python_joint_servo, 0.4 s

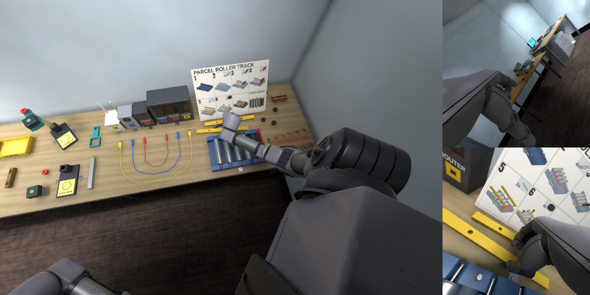R joints -3 19 76 -11 -56 64, 408 -489 47, -5 6 -100, 56 -82 -7, 30, tips 15 24 124, 22 69 126, 5 69 125, -11 40 66, -27 38 59. L joints 20 10 80 -54 -109 75, 436 495 297, -26 37 -89, 11 -91 -41, 96, tips 15 12 123, 26 -105 124, 5 -106 125, -16 -106 122, -40 -102 103. Torso joints 636. Base. Head -60 68. Camera 188 -49 924, 19 -32 -93, -87 -50 0
right.servo_j([-0.048, 0.330, 1.324, -0.189, -0.978, 1.119])
right.gripper.move(0.030)
right.move_thumb(0.015, 0.024, 0.124)
right.move_index(0.022, 0.069, 0.126)
right.move_middle(0.005, 0.069, 0.125)
right.move_ring(-0.011, 0.040, 0.066)
right.move_little(-0.027, 0.038, 0.059)
left.servo_j([0.350, 0.176, 1.394, -0.950, -1.898, 1.318])
left.gripper.move(0.096)
left.move_thumb(0.015, 0.012, 0.123)
left.move_index(0.026, -0.105, 0.124)
left.move_middle(0.005, -0.106, 0.125)
left.move_ring(-0.016, -0.106, 0.122)
left.move_little(-0.040, -0.102, 0.103)
torso.move(0.636)
base.move(0.000, 0.000, 0.000)
head.move(-1.047, 1.186)

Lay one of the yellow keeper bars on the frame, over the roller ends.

right.servo_j([-0.012, 0.303, 1.183, -0.235, -0.872, 1.146])
right.gripper.move(0.031)
right.move_little(-0.027, 0.038, 0.060)
